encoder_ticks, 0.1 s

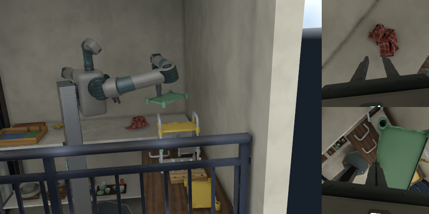R joints 103 34 -83 117 -75 99 60, 504 -130 504, 2 -2 -100, 41 -91 3, 2. L joints 84 107 -99 141 -123 67 65, 370 547 324, 40 17 -90, 41 -91 0, 46. Torso joints 844. Base. Camera -283 -1939 972, 39 88 -27, 91 -41 -5
3220,2439,1109,3380,1193,3173,2733,2,3009,3270,925,3647,645,2813,2787,46,844,0,0,2048

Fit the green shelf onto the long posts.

3172,2362,1085,3284,1118,3151,2556,0,3009,3271,925,3648,645,2812,2786,46,844,0,0,2048
